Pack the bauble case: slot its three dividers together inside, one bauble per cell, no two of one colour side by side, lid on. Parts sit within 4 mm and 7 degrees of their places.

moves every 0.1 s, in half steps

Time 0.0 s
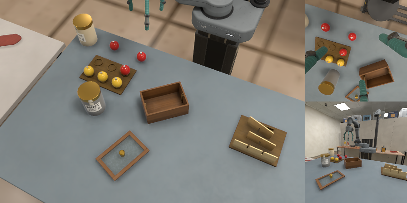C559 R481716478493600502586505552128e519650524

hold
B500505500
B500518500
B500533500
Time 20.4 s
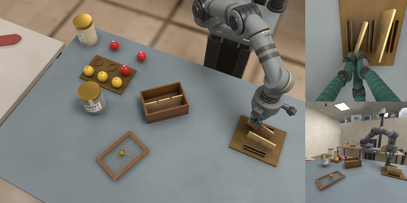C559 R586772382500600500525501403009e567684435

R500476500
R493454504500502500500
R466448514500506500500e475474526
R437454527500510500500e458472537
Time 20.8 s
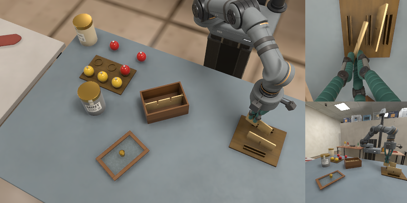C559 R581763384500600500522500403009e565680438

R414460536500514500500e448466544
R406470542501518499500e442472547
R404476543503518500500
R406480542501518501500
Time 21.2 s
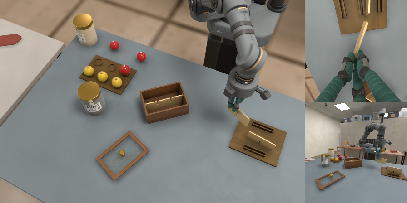C559 R560756393500600500509500400009e552674449

R403484542501518501500
R403486542501518501500
R400486542501518501500
R401488543500518500500
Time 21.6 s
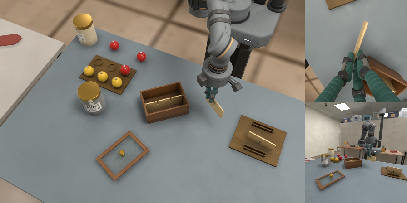C559 R538753403500600500496500400009e541669459

R401490543501518499500
R401490543501518501500
R403492542501518501500
R404496540501516501500
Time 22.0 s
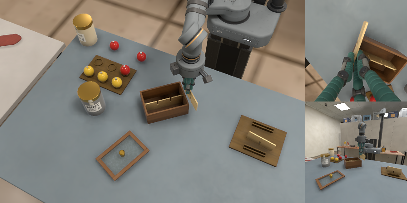C559 R517751412500600500482500402009e531666468

R411498539501516501500e462506524
R424502532501514501500
R444506523500510500500
R463508514500506500500
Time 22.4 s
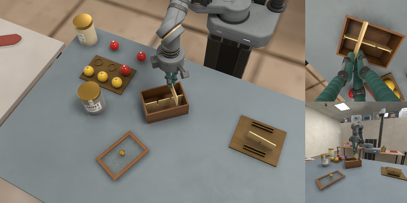C559 R502752419501600500473501404008e524667472

R480506509
hold
R500500500
hold
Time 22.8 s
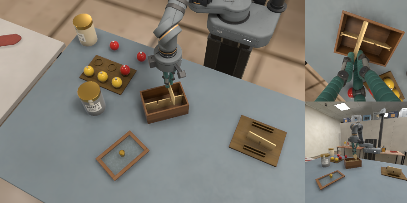C559 R500753420500600501472501404008e523668472

hold
R501504499
R500508500499500501500
R500512500
R500512500
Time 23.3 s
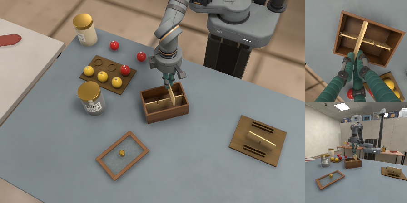C559 R500754420500600500472500404008e523668472

R500512500
R500510500
R500510500
R500510500
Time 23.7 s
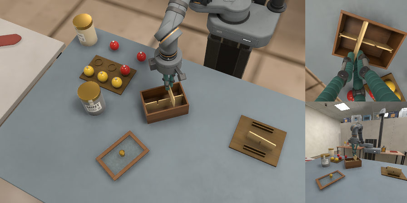C559 R500757420500600500472500404008e523669472

R500512500
R500512500
R500510500
R500510500
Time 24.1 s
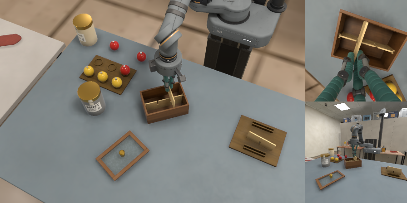C559 R500759420500600500472500404008e522670472

R500508500
hold
hold
R500502500
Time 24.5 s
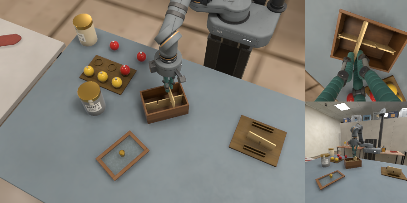C559 R500760420500600500472500404008e522670472

R500512500
R500520500
R500524500
R500524500
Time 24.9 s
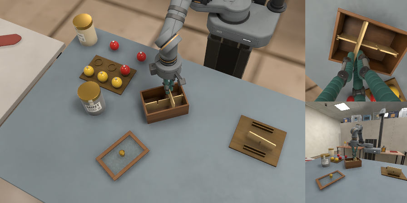C559 R500764420500600500472500404008e522671471

R500526500
R500526500
R500524500
R500524500
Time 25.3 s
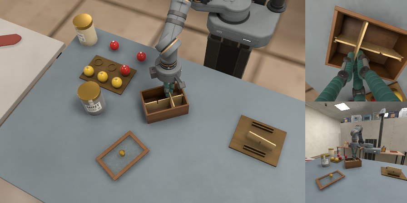C559 R500770420500600500472500404008e522673470

R500526500
R500522500
R500514500
hold
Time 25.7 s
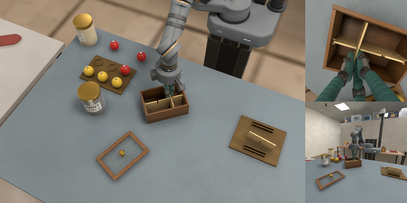C559 R500773420499600500472500404008e521675469

hold
R500506500
R500502500500500500510
R500500500500500500506
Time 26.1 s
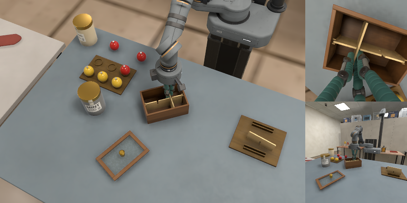C559 R500773420499600500472500404010e521675469

hold
hold
R500496500
R500478500
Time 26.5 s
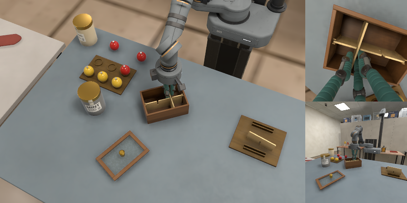C559 R500772420499600500472500404015e521675469

R500454500e504488513
R500430500
R506418500
R528426483500502500500
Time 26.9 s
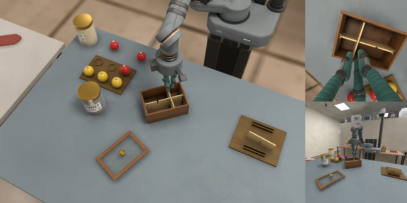C559 R501756419499600499472499404015e523669472

R553444466500506500522
R573466454501508501500
R583482447501510501500
R590492445501510499500
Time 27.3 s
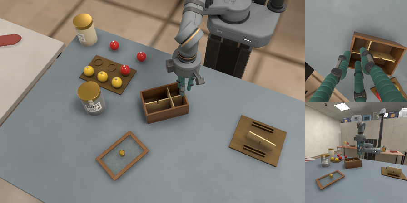C559 R518749409499600500466500406032e530667467

R589496447501510499500
R586498447500510500500
R587500445499510499500e539518454
R589504447499510499500e541522450
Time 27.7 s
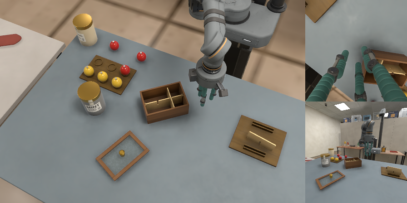C559 R537749397499600500458500409037e539669456

R587506445499510499500e542520452
R587508445499510499500e543524450
R587510445500510500500e548526449
R586512447500510500500
